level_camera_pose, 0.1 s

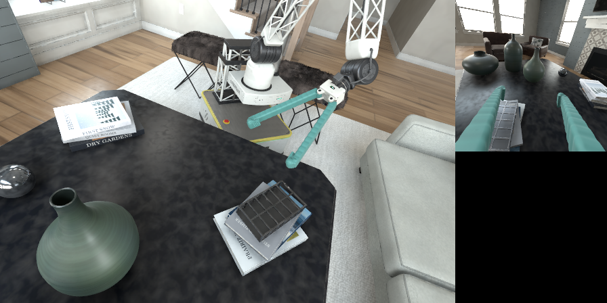R 228 519 590, -72 52 -46, -55 -1 84, 190. Camera 1286, 11 70 70, 99 -16 0
R557630397428552454445499584190

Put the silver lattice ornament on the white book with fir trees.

R566638391430553453444500583190
